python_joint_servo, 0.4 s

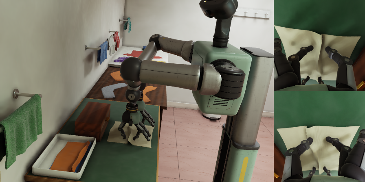R joints 95 57 -123 126 -64 -14 -20, 381 -270 23, 1 1 -100, -100 8 -1, 36, tips 0 -28 145, 23 103 129, 0 26 146, -23 103 129. L joints 92 -9 -114 91 -66 1 5, 407 -103 22, 0 0 -100, 100 -7 0, 33, tips 0 26 145, 23 -100 131, 0 -25 147, -23 -101 130. Torso joints 738. Base. Camera 403 1212 733, -1 -94 -33, -100 -2 8
right.servo_j([1.663, 0.986, -2.141, 2.202, -1.117, -0.250, -0.346])
right.gripper.move(0.036)
right.move_thumb(0.000, -0.028, 0.145)
right.move_index(0.023, 0.103, 0.129)
right.move_middle(0.000, 0.026, 0.146)
right.move_ring(-0.023, 0.103, 0.129)
left.servo_j([1.600, -0.149, -1.992, 1.589, -1.147, 0.016, 0.092])
left.gripper.move(0.033)
left.move_thumb(0.000, 0.026, 0.145)
left.move_index(0.023, -0.100, 0.131)
left.move_middle(0.000, -0.025, 0.147)
left.move_ring(-0.023, -0.101, 0.130)
torso.move(0.738)
base.move(0.000, 0.000, 0.000)

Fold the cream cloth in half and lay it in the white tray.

right.servo_j([1.663, 0.985, -2.140, 2.203, -1.117, -0.250, -0.343])
right.gripper.move(0.040)
right.move_thumb(0.000, -0.030, 0.145)
right.move_middle(0.000, 0.028, 0.146)
left.servo_j([1.600, -0.149, -1.993, 1.583, -1.147, 0.019, 0.087])
left.gripper.move(0.034)
left.move_thumb(0.000, 0.027, 0.145)
left.move_index(0.023, -0.103, 0.129)
left.move_middle(0.000, -0.026, 0.147)
left.move_ring(-0.023, -0.102, 0.130)
